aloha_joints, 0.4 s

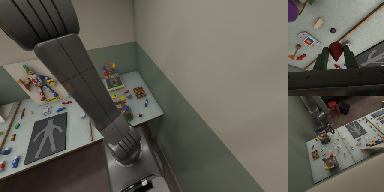R joints -26 22 120 20 20 -38, 395 126 169, 24 25 -94, -73 68 -1, 33. Torso joints 487. Base. Camera -99 -29 744, 58 -25 -77, -39 -92 0
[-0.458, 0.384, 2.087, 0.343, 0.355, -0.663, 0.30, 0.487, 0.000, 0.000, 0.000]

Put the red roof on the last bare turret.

[-0.271, 0.144, 2.269, 0.386, 0.449, -0.836, 0.20, 0.487, 0.000, 0.000, 0.000]
